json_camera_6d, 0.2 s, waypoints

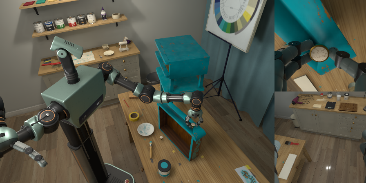R -329 231 501, 54 80 -27, -82 44 -37, 126, tips 0 -75 146, 12 74 147, -12 74 147. L 378 222 1261, 9 78 62, 98 3 -18, 23, tips 0 21 145, 12 -19 146, -12 -20 146. Camera 1324, -9 -78 -62
{"right": {"position": [-0.329, 0.231, 0.501], "rotation": [0.175, -0.421, -0.890, -0.822, 0.435, -0.367], "gripper": 0.126, "thumb": [0.000, -0.075, 0.146], "index": [0.012, 0.074, 0.147], "middle": [-0.012, 0.074, 0.147]}, "left": {"position": [0.378, 0.222, 1.261], "rotation": [0.162, -0.623, 0.765, 0.983, 0.034, -0.181], "gripper": 0.023, "thumb": [0.000, 0.021, 0.145], "index": [0.012, -0.019, 0.146], "middle": [-0.012, -0.020, 0.146]}}

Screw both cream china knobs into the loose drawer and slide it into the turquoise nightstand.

{"right": {"position": [-0.330, 0.232, 0.501], "rotation": [0.174, -0.422, -0.890, -0.822, 0.436, -0.367], "gripper": 0.126, "thumb": [0.000, -0.075, 0.146], "index": [0.012, 0.074, 0.147], "middle": [-0.012, 0.074, 0.147]}, "left": {"position": [0.377, 0.221, 1.260], "rotation": [0.137, -0.625, 0.769, 0.987, 0.019, -0.160], "gripper": 0.021, "thumb": [0.000, 0.021, 0.145], "index": [0.012, -0.019, 0.146], "middle": [-0.012, -0.020, 0.146]}}
